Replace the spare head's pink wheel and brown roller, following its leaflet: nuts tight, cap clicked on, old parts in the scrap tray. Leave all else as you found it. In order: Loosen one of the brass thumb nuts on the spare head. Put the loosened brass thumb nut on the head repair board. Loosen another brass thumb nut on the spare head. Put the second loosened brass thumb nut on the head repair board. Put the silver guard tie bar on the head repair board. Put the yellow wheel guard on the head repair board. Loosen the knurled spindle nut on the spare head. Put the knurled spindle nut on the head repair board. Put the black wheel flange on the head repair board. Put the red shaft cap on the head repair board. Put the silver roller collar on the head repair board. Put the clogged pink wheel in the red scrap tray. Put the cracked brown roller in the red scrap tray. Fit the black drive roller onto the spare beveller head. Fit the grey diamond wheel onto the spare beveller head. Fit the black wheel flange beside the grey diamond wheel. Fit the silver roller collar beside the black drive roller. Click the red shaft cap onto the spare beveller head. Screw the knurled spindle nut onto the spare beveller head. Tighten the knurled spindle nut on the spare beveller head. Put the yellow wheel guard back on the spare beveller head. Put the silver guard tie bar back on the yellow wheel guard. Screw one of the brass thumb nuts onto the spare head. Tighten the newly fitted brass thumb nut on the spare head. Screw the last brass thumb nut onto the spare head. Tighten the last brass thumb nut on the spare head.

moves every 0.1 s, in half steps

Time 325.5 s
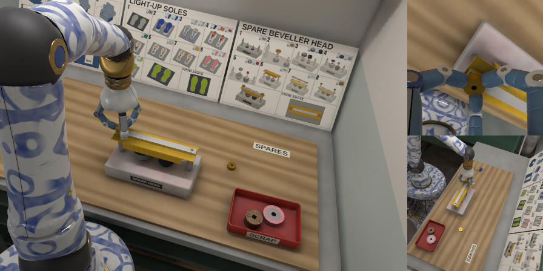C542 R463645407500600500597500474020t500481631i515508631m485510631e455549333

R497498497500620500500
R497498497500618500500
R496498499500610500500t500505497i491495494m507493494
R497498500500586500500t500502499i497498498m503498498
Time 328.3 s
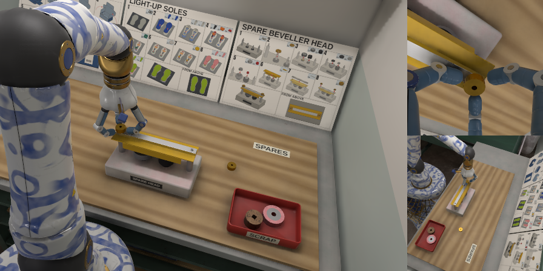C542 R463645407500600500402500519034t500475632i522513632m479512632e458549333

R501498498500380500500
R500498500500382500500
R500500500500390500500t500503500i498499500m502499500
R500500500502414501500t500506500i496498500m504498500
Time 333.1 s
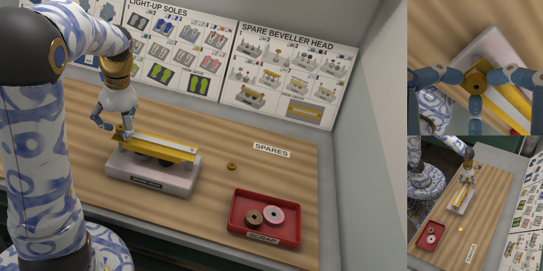C542 R463645407500600500598500520033t500475632i521512632m479512632e456549332

R500498500500380500500i501500501m499500501
R500500500500380500500
R502500501500380500500
R502500501500378500500
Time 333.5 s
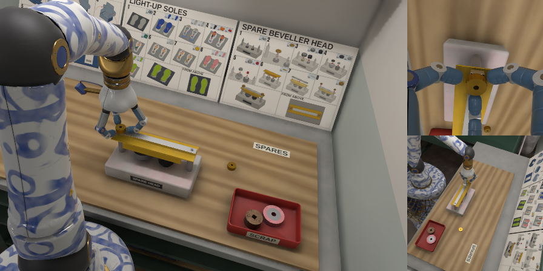C542 R463645407500600500548500588034t500475632i522512633m478512633e456549333

R500500500500378500500
R498500499500380500500
R500498500500380500500
R500498500500380500500
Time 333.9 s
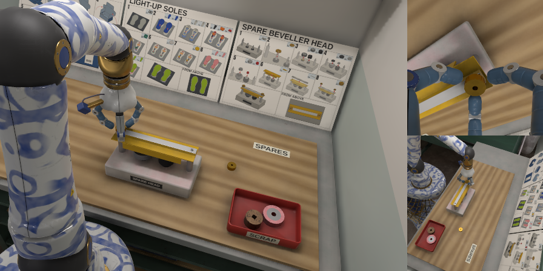C542 R463645407500600500473500596034t500475632i522512633m478512633e457549332

R500500500500380500500
R500500500500380500500
R500500500500380500500
R501500498500380500500
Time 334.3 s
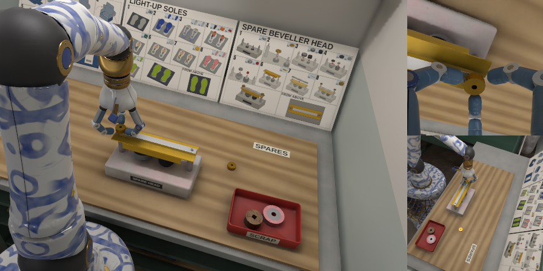C542 R463645407500600500405500530034t500475632i522512633m478512633e458549332

R501500498500378500500
R500498500501380498500
R500498500501382498500
R500500500500390500500t500503500i497499500m502499500
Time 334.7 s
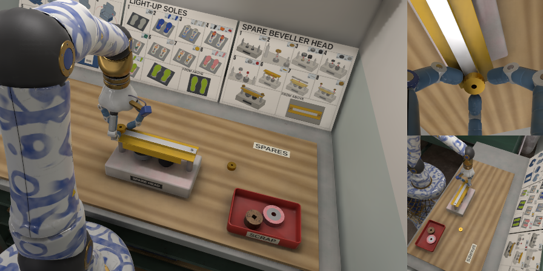C542 R463645407500600500411500455034t500475632i522512633m478512633e458549332

R500500500500414500500t500505500i495498500m504498500
R500500500500444500500t500505500i495497500m504498500
R500500500500472500500t500504500i496497500m504498500
R500500500t500499500i499499500m501500500
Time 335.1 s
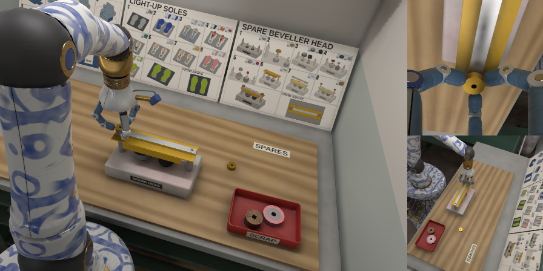C542 R463645407500600500448500414024t500480633i517510633m482510633e458549332

Rt500504497i492496495m508496495
Rt500511492i483490486m517490487
R500498500500504500500t500517488i478487479m522487480
R500498500500518500500t500515490i480489483m519488484
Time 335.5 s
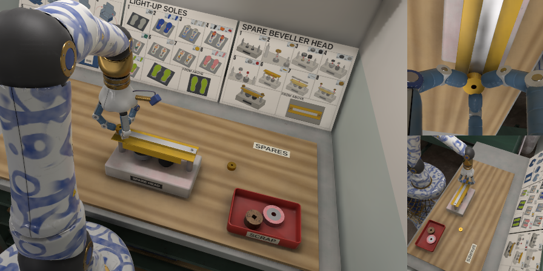C542 R463645407500600500448500415020t500481631i515508631m485509631e458549332

R500498500500538500500t500513491i482490485m518489486
R500498500500570500500t500512493i484490487m516490488
R500498500500598500500t500510493i486491488m514491489
R500498500500614500500t500509494i487492490m513492490
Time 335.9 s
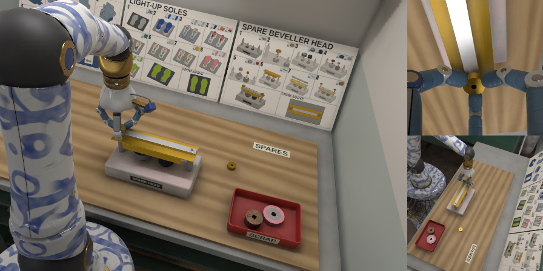C542 R463645407500600500415500448020t500481631i515509631m485509631e458549332

R501498498500618500500t500508495i488493491m511493492
R501498498500620500500t500507495i489493492
R501498498500620500500t500507496i490494493m510494493
R501498498500620500500
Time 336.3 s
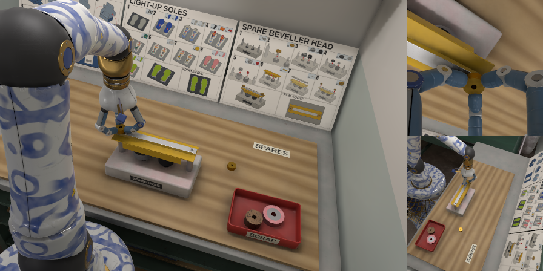C542 R463645407500600500405500532020t500481631i515509631m485509631e458549332

R501498498499620502500t500506496i491494493m509494493
R503498497499622502500
R503498497497622500500m509494494
R501498496500620500500
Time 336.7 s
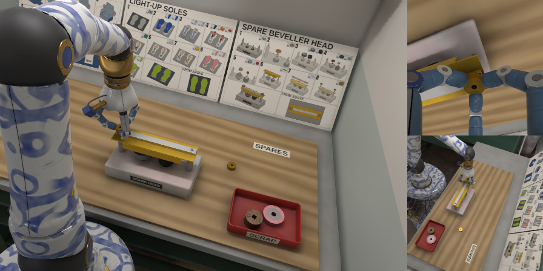C542 R463645407500600500464500593020t500481631i515509632m485510631e457549333

R501498496500620500500
R501498496500620500500e490500499
R500498497499622502500m508492494
R500498497500620500500
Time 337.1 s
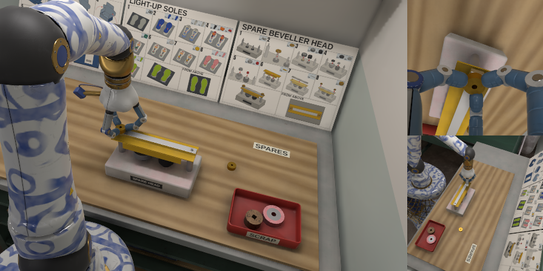C542 R463645407500600500549500587020t500481631i515509632m485510631e456549333

R500498497500620500500
R498498496500620500500
R498498496500620500500i490494493
R498498499500620500500
